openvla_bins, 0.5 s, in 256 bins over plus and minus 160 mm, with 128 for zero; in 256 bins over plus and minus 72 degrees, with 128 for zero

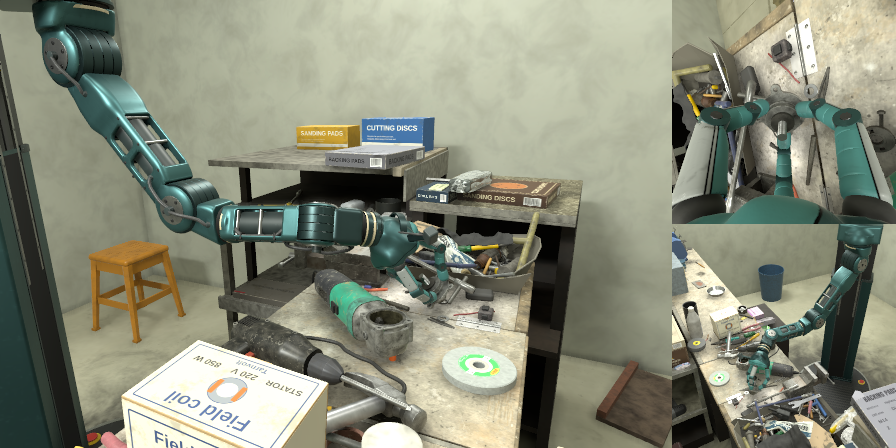R 169 112 789, 63 69 36, -73 68 -2, 36, tips 0 -29 153, 21 12 151, -23 13 151. Camera 368, -2 -97 -26

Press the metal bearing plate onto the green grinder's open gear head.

105 81 82 119 117 152 36 128 135 121 121 124 118 135 123 117
